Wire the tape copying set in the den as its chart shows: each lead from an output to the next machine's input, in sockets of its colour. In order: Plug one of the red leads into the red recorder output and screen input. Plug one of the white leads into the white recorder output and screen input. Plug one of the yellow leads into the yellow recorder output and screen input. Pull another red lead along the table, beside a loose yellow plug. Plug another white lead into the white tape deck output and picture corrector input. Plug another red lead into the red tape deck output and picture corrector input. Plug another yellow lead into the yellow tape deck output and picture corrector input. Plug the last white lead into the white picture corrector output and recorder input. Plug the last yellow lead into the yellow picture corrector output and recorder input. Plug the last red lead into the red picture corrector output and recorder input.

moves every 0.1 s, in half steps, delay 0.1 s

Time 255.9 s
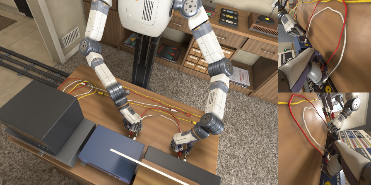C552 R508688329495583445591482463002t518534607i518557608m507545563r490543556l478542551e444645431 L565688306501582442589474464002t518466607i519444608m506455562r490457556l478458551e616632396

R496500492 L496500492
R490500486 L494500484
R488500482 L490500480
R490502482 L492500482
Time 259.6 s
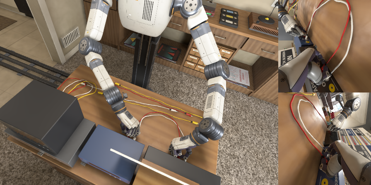C552 R505688323495583445591481463002t519534607i519556607m507545563r490543555l478542551e445641427 L562688300501582443589474463001t519466607i519444608m506455563r490457556l478458551e610632391

L498500490
hold
R498502492
hold
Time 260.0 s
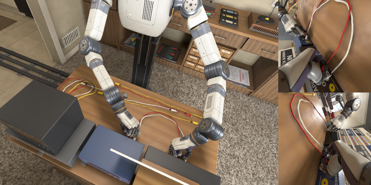C552 R505687323495583445591481463002t519534607i519556607m507545563r490543555l478542551e445641427 L562688300501582443589474463001t519466607i519444608m506455563r490457556l478458551e609632390

hold
R500502498t499512493i502490494 L500502496t501487493i502511494
R500502502t500504498i501496498 L502502500t500496498i500504498
R502502504t500499500i500501500 L502502502t500501500i499499500
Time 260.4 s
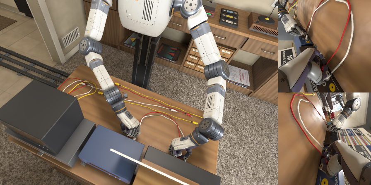C552 R505688323494583445591481463002t519534607i519556607m507545563r490543555l478542551e445641427 L562688299501582442589474464001t519466607i524444608m506455563r490457556l478458551e610632391

R502502506t500496501i499503500 L502502506t500504500i496496500
R504502510 L504502510
R506502514t501498500 L506502514i499498500
R506504514t500501499i500503500m500499504r500499502l500499501 L508504514t499499500i499498500m500501503r500502502l500502502
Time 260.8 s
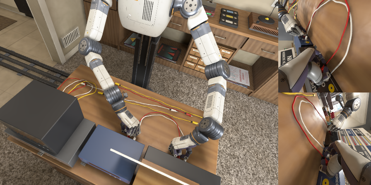C552 R506688325494583445591482463007t519530608i518559608m507545563r490543555l478542551e445642428 L563688301501582442589474464006t519469607i519441608m506455563r490457556l478458551e611632392

R504508512t499502499m500499506r500498506l501498505 L506506514m500502507r500501503l500501503
R502508508r500498504l500499504 Lm500502507r500502507l500501504
Rm499500506r500500505l500499503 Li499499500m500501507l500501503
Rm499500505r500499505l501498503 L500500500m500500505r500501503l501502504
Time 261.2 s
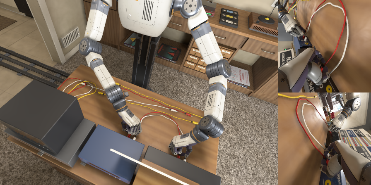C552 R506689326494583445591481463006t518532607i518561608m507544569r490541560l478540555e445643430 L564689303501582442589474464005t518468607i519439608m506457570r490459560l478459554e613632393

Rt499501500m500499505 Lr500500502l501502503
Rm500500502r500499503l501499503 Lr500500502l501501504
Rt499505500i500495501m500500502r500500502l500501503 Lt499495500i500505500r500500504
Rm500500501l500501502 Li501505500m500500501
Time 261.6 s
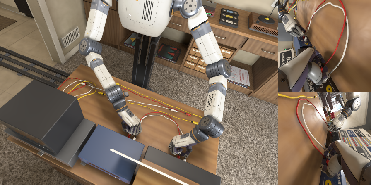C552 R506689326495583445591481463005t517533607i518561608m506544574r490540565l479538558e445643430 L564689303501582442589474464005t518468607i518439608m506457574r490460564l479461558e613632393

Ri500495500 Li501505500
Ri501494499 Li501506500
Rt500497500i501494499
Ri501494499 Lt500503499i500501499
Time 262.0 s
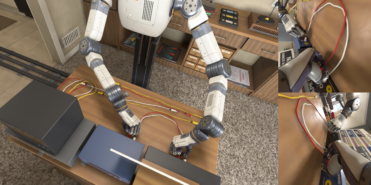C552 R506689326495583445591481463000t517536607i519554608m506543574r490540566l479539560e445643430 L564689303501582442589474464000t517463607i519446609m506457574r490460566l479461559e613632393

Rt501501498i501497498 Lt501496497i501506497m500500498r500500498l500500499
Rt501509495i501493495m500500497r500500497l500501498 Lt502491494i502510494m500500497r500500497l500500497
Rt501510496l501500497 Lt501487493i502512493m500500497l501500497
Rm500500497r500500497 Lm500500497r500500497
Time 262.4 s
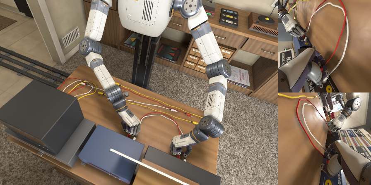C552 R506689326494583445591482463000t518536606i519552607m506543573r490540565l479539559e445643430 L564689303501582443589474464000t518463606i519448607m506457572r490460564l479461558e613632393

Rm500500497r500500497l501501497 Lt501492496i502507496m500500497r500500497l501499497
Rt501508496i501493496m500500497r500500497l501500498 Lt501493497m500500497
Rm500500497l500500498 Li500507496m500500497r500500497
Rt501509496i502492496m500500497r500500497l500500498 Lt500491496m500500497r500500497l500500498
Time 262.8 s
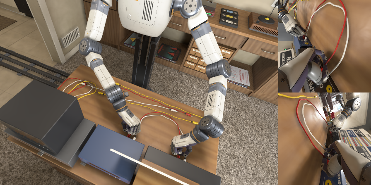C552 R506689326494583445591482463000t517537606i519552607m507544569r490540561l479540555e445643430 L564689303501582442589474464000t519463606i524449607m506457568r490460561l479460555e613632393

Rm500500497l500500498 Lt500492496i497505497m500500497l500500498
Rm500500497r500501497l500501498 Lt500492496i498506496m500500497r500499497l500500498
Rt501510495i502491495m500500497l500501498 Li498507496l500499498
R498500496m500500497 L498500496m500499498
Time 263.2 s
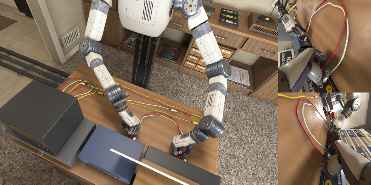C552 R506689326494583445591481463000t518537606i519552607m507544565r490541558l479540552e445643430 L564689303501582443589474464000t518463606i521448608m506457564r491459557l479460552e613632393

R494500492m500501498r500501499l500501499 L496500492r499499499
R494500488 L494498486t501491495i502508495l500499500
R492500484t501512494i502490494m500501499r499501499l500501499 L494498482t501489494i502510494m500499499r499499499
R492500484t502513493i503488493r499501499 L494498480t501487493i502511493r500498499
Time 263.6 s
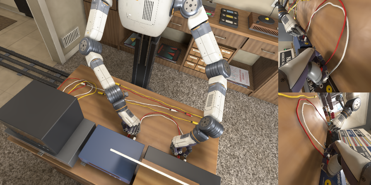C552 R506689326495583445591481463000t518537606i519552607m507545563r490542557l478541552e445643429 L564689303501582443589474463000t518463606i519448607m506456563r490458557l478459551e612633393

R492502484t502515492i503487492 L492500482t502486493i503512493
R492502484t502516491i503486491r500501499 L494500484t502484492i503514492
Rt501517490i503485490 Lt502483490i503515490
hold
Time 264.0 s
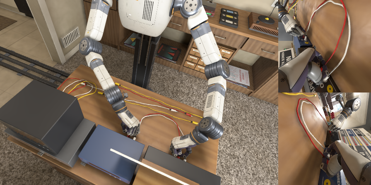C552 R506689325495583445591481463000t518537605i519551607m507545563r490542556l478542551e445642428 L563689301501582443589474463000t518463605i519449607m507455562r490457556l478458551e611633392

Rt502517491
Lt502483491
hold
R494502488
hold
hold
R492500488
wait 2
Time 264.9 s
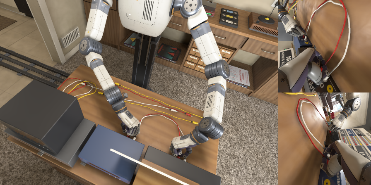C552 R506689324495583445591481463000t518537605i520551607m507545563r490543556l478542551e445642428 L563689301501582443589474463000t518463605i519449607m507455562r490457556l478458551e611633392

R496502494 L498500494
R498502500 L500500498
R500502504 L500500502
R500500506 L502500504
